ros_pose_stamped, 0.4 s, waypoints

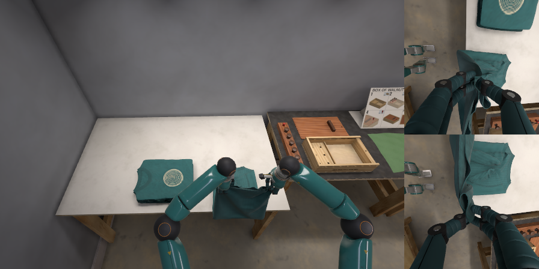R 578 -104 313, 14 2 -99, 99 1 14, 0, tips 0 -7 146, 12 6 147, -12 4 147. L 574 122 306, 12 0 -99, 99 1 12, 0, tips 0 13 144, 12 0 147, -12 0 146. Base. Camera 137 210 1201, 65 0 -76, 0 -100 -1
right_pose: {position: {x: 0.5782, y: -0.1043, z: 0.3128}, orientation: {x: 0.701, y: 0.710, z: 0.057, w: 0.040}}
right_gripper: {position: 0.0000}
right_thumb: {thumb_x: 0.0000, thumb_y: -0.0073, thumb_z: 0.1455}
right_index: {index_x: 0.0115, index_y: 0.0061, index_z: 0.1471}
right_middle: {middle_x: -0.0115, middle_y: 0.0041, middle_z: 0.1473}
left_pose: {position: {x: 0.5739, y: 0.1221, z: 0.3064}, orientation: {x: 0.703, y: 0.708, z: 0.043, w: 0.044}}
left_gripper: {position: 0.0000}
left_thumb: {thumb_x: 0.0000, thumb_y: 0.0130, thumb_z: 0.1445}
left_index: {index_x: 0.0115, index_y: -0.0003, index_z: 0.1467}
left_middle: {middle_x: -0.0115, middle_y: 0.0005, middle_z: 0.1461}
base: {forward: 0.0000, left: 0.0000, turn_left: 0.000}

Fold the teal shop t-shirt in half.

right_pose: {position: {x: 0.5968, y: -0.1040, z: 0.3097}, orientation: {x: 0.700, y: 0.710, z: 0.061, w: 0.048}}
right_thumb: {thumb_x: 0.0000, thumb_y: 0.0254, thumb_z: 0.1228}
right_index: {index_x: 0.0115, index_y: -0.0212, index_z: 0.1312}
right_middle: {middle_x: -0.0115, middle_y: -0.0224, middle_z: 0.1306}
left_pose: {position: {x: 0.5921, y: 0.1216, z: 0.3034}, orientation: {x: 0.703, y: 0.708, z: 0.050, w: 0.052}}
left_thumb: {thumb_x: 0.0000, thumb_y: -0.0174, thumb_z: 0.1259}
left_index: {index_x: 0.0115, index_y: 0.0246, index_z: 0.1307}
left_middle: {middle_x: -0.0115, middle_y: 0.0243, middle_z: 0.1303}
base: {forward: 0.0003, left: 0.0001, turn_left: 0.000}
